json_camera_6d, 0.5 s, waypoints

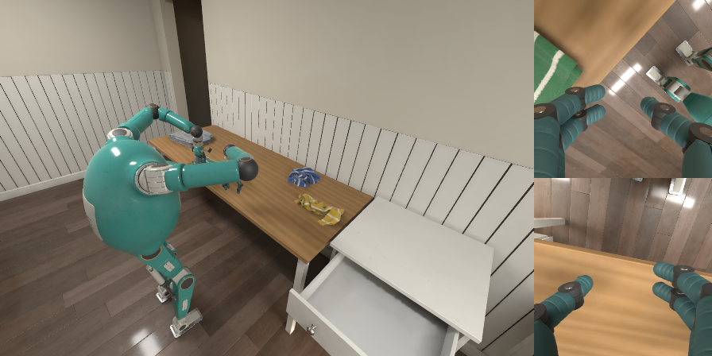R -196 62 1263, -4 85 52, -86 -29 41, 61, tips 0 -40 146, 12 39 147, -12 39 147. L -435 -80 1466, -4 85 52, -8 52 -85, 36, tips 0 27 145, 12 -26 146, -12 -26 147. Base. Camera 1666, 5 -85 -52
{"right": {"position": [-0.196, 0.062, 1.263], "rotation": [-0.504, 0.432, -0.748, -0.863, -0.295, 0.411], "gripper": 0.061, "thumb": [0.000, -0.040, 0.146], "index": [0.012, 0.039, 0.147], "middle": [-0.012, 0.039, 0.147]}, "left": {"position": [-0.435, -0.080, 1.466], "rotation": [0.996, 0.080, -0.049, -0.084, 0.519, -0.850], "gripper": 0.036, "thumb": [0.000, 0.027, 0.145], "index": [0.012, -0.026, 0.146], "middle": [-0.012, -0.026, 0.147]}, "base": [0.000, 0.000, 0.000]}

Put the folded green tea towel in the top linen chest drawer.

{"right": {"position": [-0.195, 0.062, 1.263], "rotation": [-0.504, 0.432, -0.748, -0.863, -0.295, 0.411], "gripper": 0.062, "thumb": [0.000, -0.040, 0.146], "index": [0.012, 0.039, 0.147], "middle": [-0.012, 0.039, 0.147]}, "left": {"position": [-0.435, -0.080, 1.466], "rotation": [0.996, 0.080, -0.049, -0.084, 0.519, -0.850], "gripper": 0.036, "thumb": [0.000, 0.027, 0.145], "index": [0.012, -0.026, 0.147], "middle": [-0.012, -0.026, 0.147]}, "base": [0.028, 0.087, -0.001]}
